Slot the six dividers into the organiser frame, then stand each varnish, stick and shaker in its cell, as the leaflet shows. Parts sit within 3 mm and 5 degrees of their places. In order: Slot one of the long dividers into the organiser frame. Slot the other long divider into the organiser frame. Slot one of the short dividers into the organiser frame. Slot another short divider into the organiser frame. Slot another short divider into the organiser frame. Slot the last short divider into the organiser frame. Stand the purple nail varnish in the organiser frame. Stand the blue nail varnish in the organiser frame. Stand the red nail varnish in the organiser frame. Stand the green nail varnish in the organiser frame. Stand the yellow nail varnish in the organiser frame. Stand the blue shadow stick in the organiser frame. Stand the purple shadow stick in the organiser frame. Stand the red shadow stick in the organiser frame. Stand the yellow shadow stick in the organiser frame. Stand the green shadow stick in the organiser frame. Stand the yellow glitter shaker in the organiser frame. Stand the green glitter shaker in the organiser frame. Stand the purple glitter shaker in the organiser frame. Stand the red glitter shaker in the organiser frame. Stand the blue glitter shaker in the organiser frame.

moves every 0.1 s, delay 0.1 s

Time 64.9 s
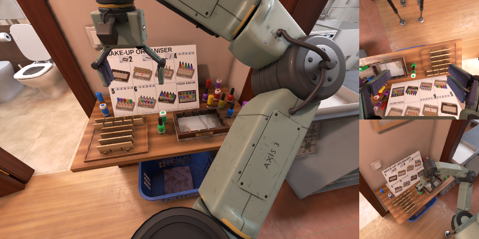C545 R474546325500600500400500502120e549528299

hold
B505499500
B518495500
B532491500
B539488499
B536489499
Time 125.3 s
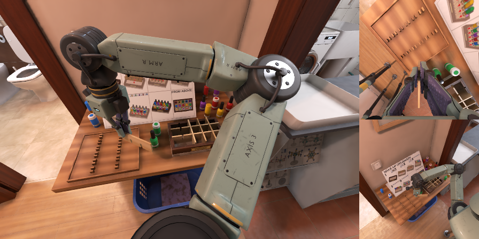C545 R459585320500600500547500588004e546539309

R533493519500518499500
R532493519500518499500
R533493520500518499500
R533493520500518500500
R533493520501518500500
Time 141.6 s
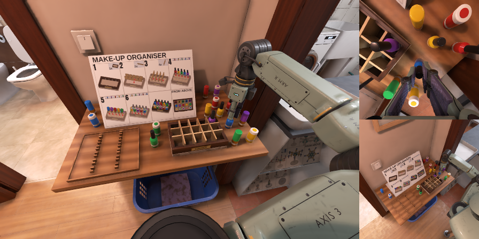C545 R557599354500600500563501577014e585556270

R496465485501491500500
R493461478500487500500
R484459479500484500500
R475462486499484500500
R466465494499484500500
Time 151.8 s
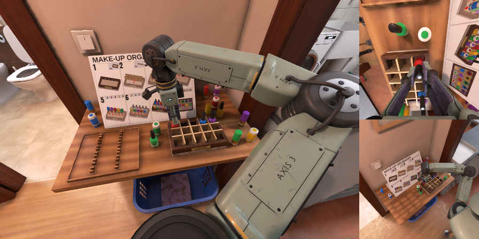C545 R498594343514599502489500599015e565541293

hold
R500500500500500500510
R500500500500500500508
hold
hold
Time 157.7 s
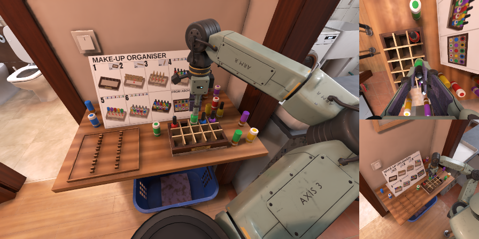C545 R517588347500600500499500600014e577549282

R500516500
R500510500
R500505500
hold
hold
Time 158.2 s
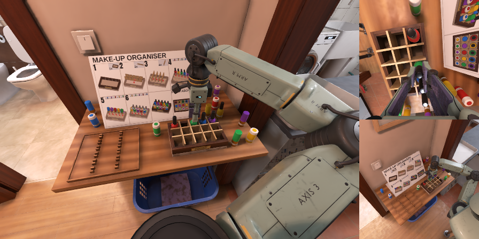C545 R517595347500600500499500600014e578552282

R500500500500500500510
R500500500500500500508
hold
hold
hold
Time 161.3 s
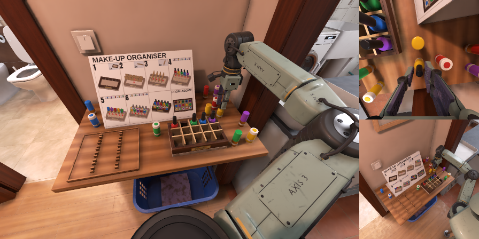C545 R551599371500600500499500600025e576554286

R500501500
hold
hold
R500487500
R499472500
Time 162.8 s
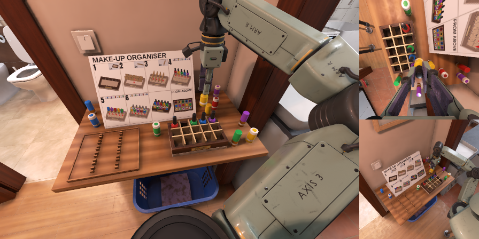C545 R524568354501600501499499600014e570536282

R464511478
R475530485
R488537493
R496533498
R500522500
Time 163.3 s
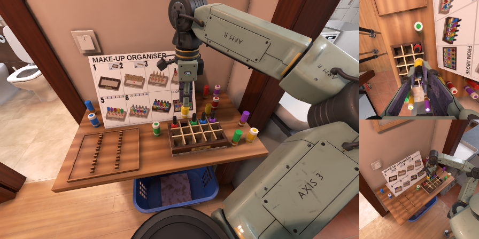C545 R508576344501600500499500600014e570536283

R500512500
R500505500
hold
hold
hold
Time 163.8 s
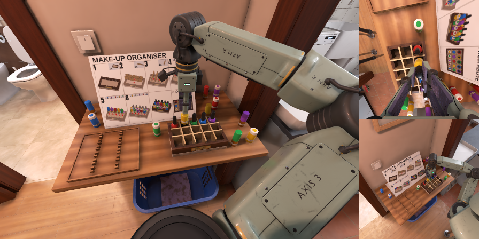C545 R508582344500600500499500600014e572539283

R500501500
R501504501
R501512501
R500518500e503505499
R500520500e503505499
R500518500
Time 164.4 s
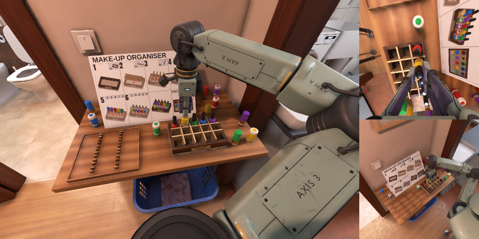C545 R508588345500600500499500600014e572541283

R500515500
R500512500
R500508500
R500504500
R500502500
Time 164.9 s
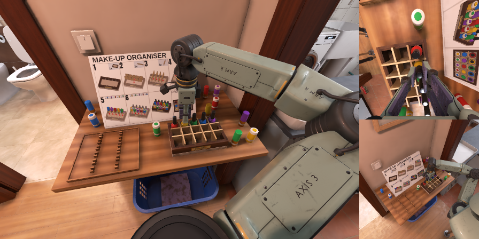C545 R508595345500600500499500600014e573544283

hold
hold
R500500500500500500510
R500500500500500500509
hold
hold
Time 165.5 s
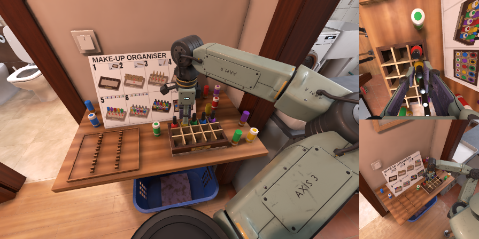C545 R508595345500600500499500600023e574544283

hold
hold
R500486500500500500513
R497472500
R481468501500504501500e488491512
R463473501500509501500e481495524
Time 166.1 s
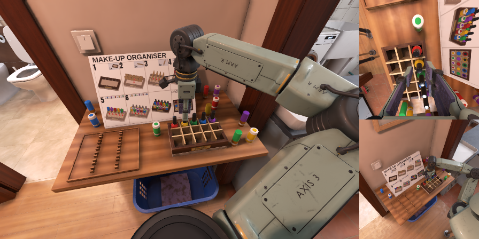C544 R507587345500600500500500600034e572541283

R451484502500511501500e474494530
R445493502500511502500e471501535
R443499502500511502500e469501535
R443502503500511502500e466504535
R442502503501511502500e464505533
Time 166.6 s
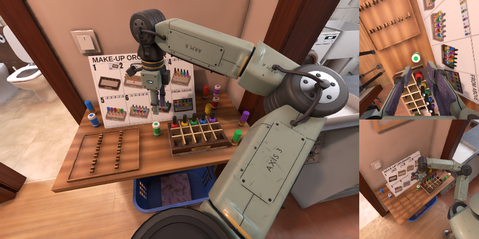C545 R479582346497600500520500598037e559540299

R443502502501511503500e462501528
R443502502501511502500e461503526
R444502502501511502500e458507526
R443503503501511503500e456504522
R444503504501511503500
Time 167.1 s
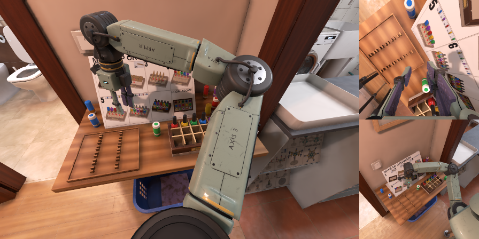C545 R448583347495600502539500592037e537542315

R444502505502511502500
R444502507502511502500e450508515
R444503510502511502500e448513514
R447505515501511502500
R450504522502511502500
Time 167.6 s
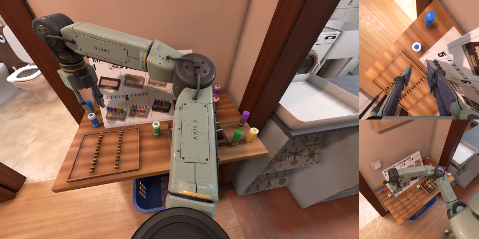C545 R418584351493600505558500582037e510544324

R454505531502511502500
R464507540502511502500
R476509545502510502500
R484512540503508502500
R489514530503507502500
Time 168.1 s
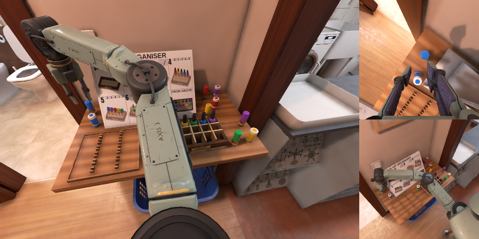C545 R399588370492599508573501569037e483547323

R495513517
R500508507
R501504502
R501502501
hold
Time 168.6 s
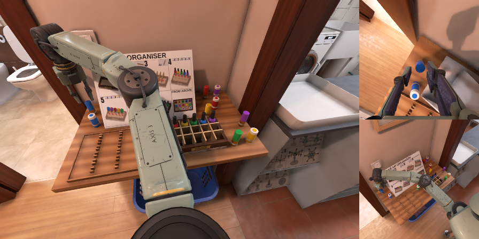C545 R396592376491599511576500566037e477551323

hold
hold
hold
R500510502
R500519503
R500522502
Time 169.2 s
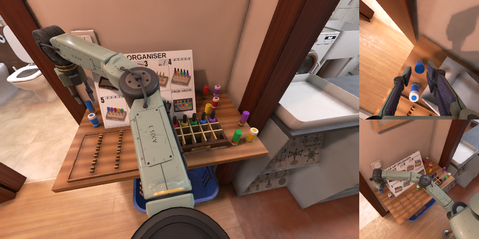C544 R396595376491599511576500566037e478552324

R500516500500500500479
R500509500
R500504500
hold
hold
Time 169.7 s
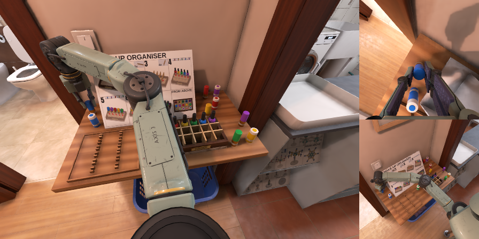C545 R397601377491599511576500566025e479555325

hold
hold
hold
R500485499500501500500
R500470497
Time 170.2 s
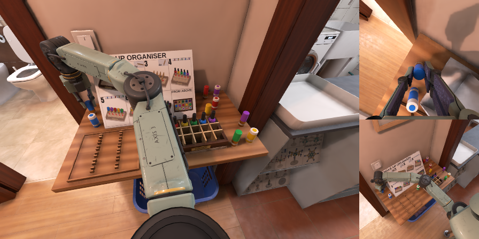C545 R397601377491599511576500565024e479555325

R502457489500501500500
R505455479500502500500
R511466466500502500500
R516480455499502500500
R527492455499502500500
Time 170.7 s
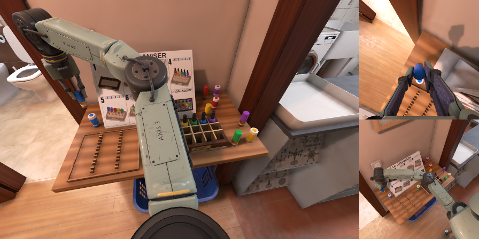C544 R400581365491599512578500563024e483544322

R538497460499502499500
R548500468498502499500e553501503
R552500476498502499500e552512504
R556501483498503500500
R556500486
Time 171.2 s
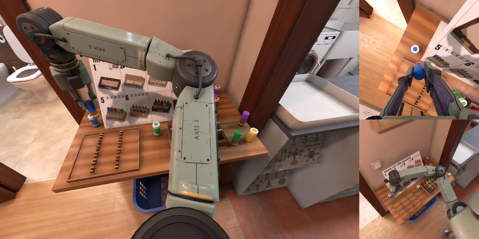C545 R422580347491599512580500560024e510542323

R557499488499502499500
R557500489499502499500
R557501491499502499500
R558500491499502499500
R557499491499502499500e549505473
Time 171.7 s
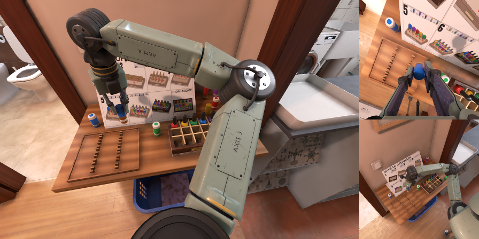C545 R452580341492599512582500557024e539544315

R557500491499503499500e548507470
R556501491
R557501492499502500500
R557501492499502500500e540510462
R553503492499502499500e535506460
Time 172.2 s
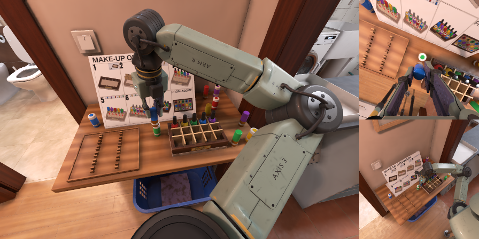C545 R483580336492599512585500553024e564549299

R543506493499502499500e528499460
R533509495e521498466
R517509497
R506508499
hold
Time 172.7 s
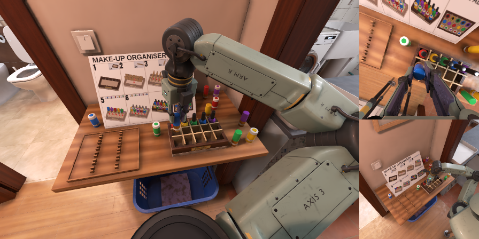C544 R500583333493599512586500552024e578551281

hold
R500500500
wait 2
R500502501
R500505501
R500512501
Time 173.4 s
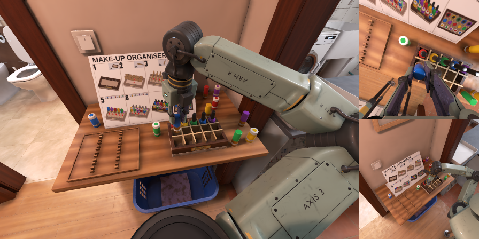C545 R500584333493599512586500551024e578551282

R500518500
R500519500
R500518500
R501515500
R500512500
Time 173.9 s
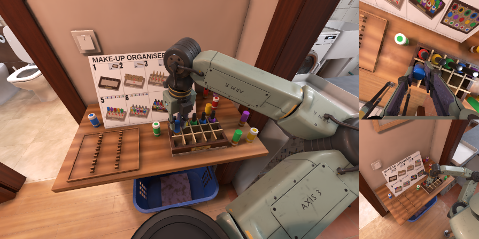C545 R500593333493599512586500551024e579555281

R500508500
R500505500
hold
hold
R500500500500500500510
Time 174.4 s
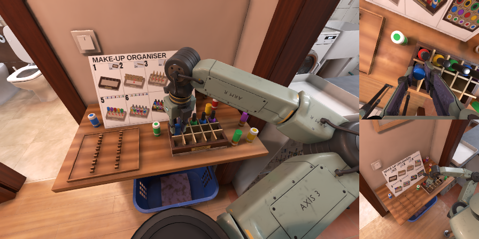C545 R500597333493599512586500551024e580557281

R500500500500500500507
hold
hold
hold
hold
R500486500500500500506
